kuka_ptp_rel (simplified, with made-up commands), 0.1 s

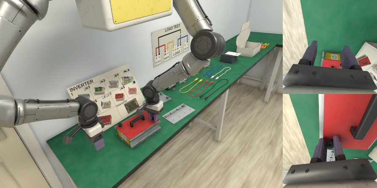R joints -50 -8 -17 98 -22 -53 97, -2 -83 83, 0 0 -100, 98 22 -1, 20. L joints -13 56 -80 119 -5 -62 -7, 8 252 158, 0 -1 -100, 100 -6 0, 60. Torso joints 682. Base. Camera -550 444 694, 66 -55 -52, -68 -72 -10

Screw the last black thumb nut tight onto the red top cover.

R: PTP_REL {A1 0.14, A2 -0.02, A3 -0.14, A4 -0.17, A5 -0.05, A6 -0.05, A7 12.28}
R: GRIP(14.8)
L: PTP_REL {A1 0.01, A2 0.13, A3 0.02, A4 -0.02, A5 0.02, A6 0.10, A7 0.01}
